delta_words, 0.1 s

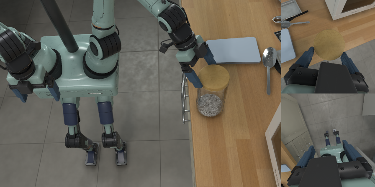R -380 764 530, 0 100 0, -100 0 2, 94. L 130 835 635, 45 85 -28, -53 0 -85, 92. Camera 1021, -8 82 56, 100 10 0

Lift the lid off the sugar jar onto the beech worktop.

R right 0 L up 11 near 4 close 8
